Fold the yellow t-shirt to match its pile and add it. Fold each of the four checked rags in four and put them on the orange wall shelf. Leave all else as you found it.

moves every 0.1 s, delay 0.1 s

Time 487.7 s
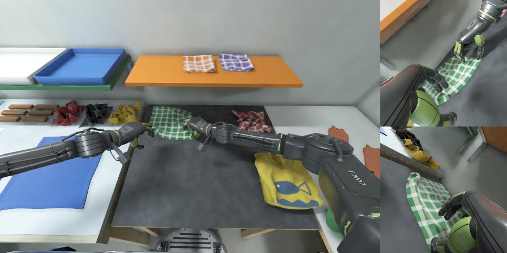C549 R501644362469590531434456561040t515519625i524574625m506574625r490540566l479539560e592583293 L456622336517595526449531420046t515483624i524423625m506423625r490460566l478461560e375564263

R516504486t500492500
R515504486499501500500
R515504486
R515504486
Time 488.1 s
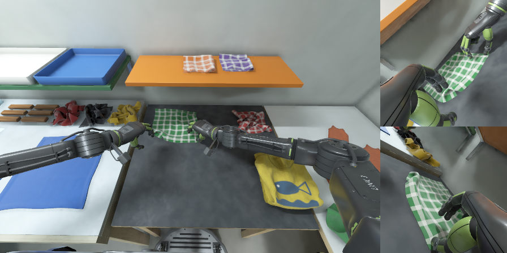C549 R506644357469590530435457562040t515519625i524574625m506574625r490540566l479539560e598583289 L456622336517595526449531420046t515483624i524423625m506423625r490460566l478461560e375564263

R515504486499501499500
R515504486
R515504485
R515504485
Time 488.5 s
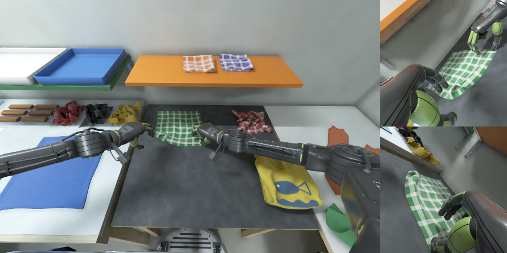C549 R513644352470590530435457563040t515519624i524574625m506574625r490540566l479539560e604583284 L456622336517595526449531420046t515483624i524423625m506423625r490460566l478461560e375564263

R515504485499501500500
R515503486
R514503486
R514504485499501499500
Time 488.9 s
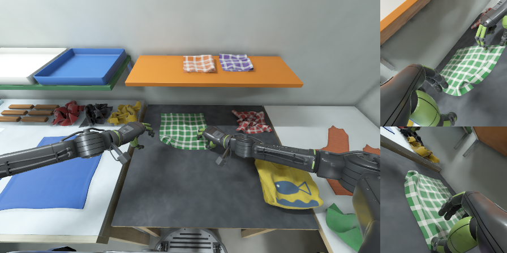C549 R518644347471591530436458564041t515519624i524574625m506574625r490540566l479539560e609583279 L456622336517595526449531420046t515483624i524423625m506423625r490460566l478461560e375564263

R514504485t500493500
R514504485
R514503485
R514503486499501500500
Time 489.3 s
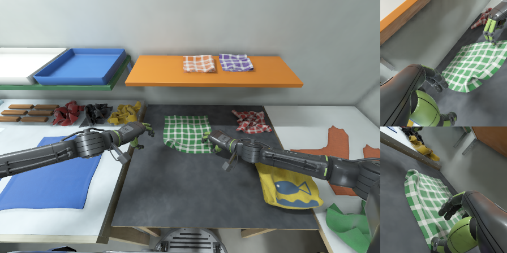C549 R524644341472591530436459565040t515519624i524574625m506574625r490540566l479539560e614583274 L456622336517595526449531420046t515483624i524423625m506423625r490460566l478461560e375564263

R511503488
R508503490
R505503494
hold
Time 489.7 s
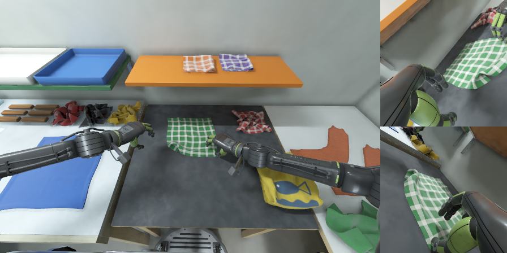C549 R527644339472591530437459566041t515519624i524574625m506574625r490540566l479539560e617582271 L456622336517595526449531420046t515483624i524423625m506423625r490460566l478461560e374564263

hold
Rt499494501 L506500499500501500500t500497500i500501500m500501500
L513502500t500491499i500504500m500504499r500500499l501500498
L521505501501502500500t500496500i500501500m500502500r499500500l501500500
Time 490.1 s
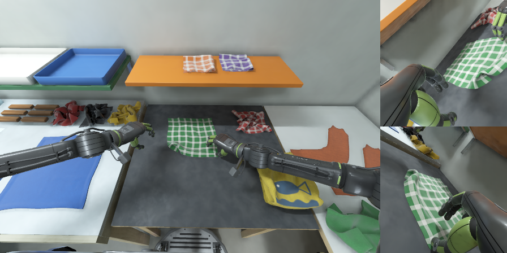C549 R527644338472591530437459566040t515519624i524574625m506574625r490540566l479539560e617582271 L458623336517595526448531420041t515480624i524424625m506424625r490460566l479461560e376565265

L526507501t500492499i500504500m500505499r500500498l500500498
L527508502501502499500t500503500i500501500m500500501r500500501l500500501
L526508504501503499500
Rt500494501 L524510504501503499500t500505501i500499500m500499500
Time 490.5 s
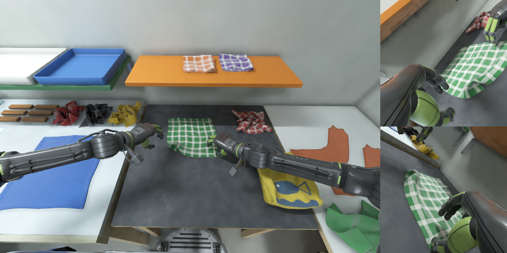C549 R527644338472591530437459566040t515519624i524574625m506574625r490540566l479539560e617582271 L469627338519595526445533423037t515479624i524427625m506426626r490460566l479461559e381571272

L524510505502502499500
L523511506502503499500
L522512507502504499500e515510515
L520513508502504499500e515509514
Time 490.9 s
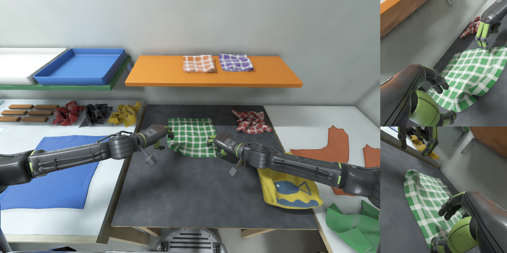C549 R527644338472591530437459566040t515519625i524574625m506574625r490540566l479539560e617582271 L478631340521594527443535426040t515481624i524426625m506426625r490460566l479461560e387577278

L518513510502504499500e515512511
L515512508501503499500e513511508
L510509506501502499500
L505504503
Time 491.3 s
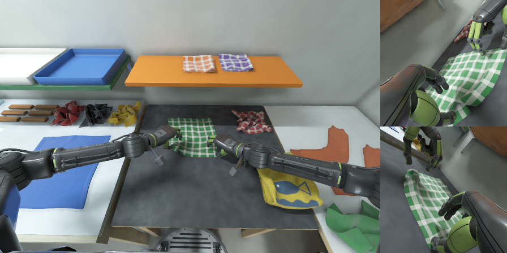C549 R527644338472591530437459566040t515519625i524574625m506574625r490540566l479539560e617582270 L485637344524593528440537429040t515481624i524426625m506426625r490460566l479461560e393582282

Rt499494501
hold
Rt499493500 L500499499
L501500500
Rt499493500 L503503501
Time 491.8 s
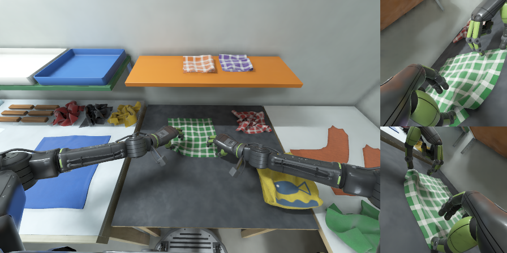C549 R527644338472591530437459566040t515519625i524574625m506574625r490540566l479539560e617582270 L486638345524593528439537430040t515481624i524426625m506426625r490460566l479461560e393582282

L506506501501500499500
L506508501
L504509501
L502509501502500499500
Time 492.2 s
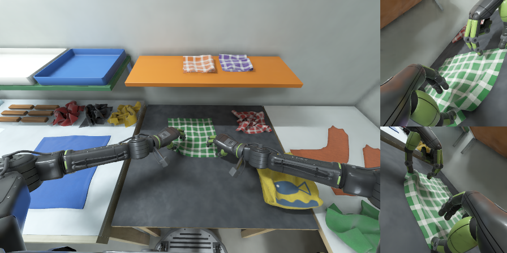C549 R527644338472591530437459566040t515519624i524574625m506574625r490540566l479539560e617582270 L488642346525592529440538430040t515481624i524426625m506426625r490460566l479461560e396586282

L501509500
Rt498494500 L501506499501500499500
hold
hold
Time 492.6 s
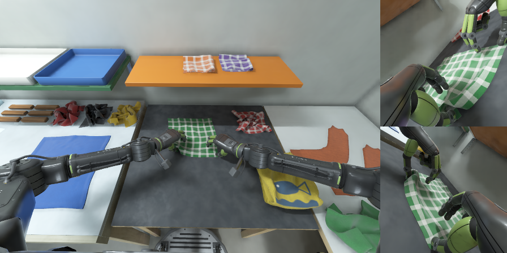C549 R527644338472591530437459566040t515519624i524574625m506574625r490540566l479539560e617582271 L489644346527591531440541431038t515479624i524426625m506426625r490460566l479461560e396589281

R500503498 L497501497t500502500
R500503497 L494501495500501500500
R500503496499500499500t499494501 L491501492
R500503494 L488501489500501501500t500504500
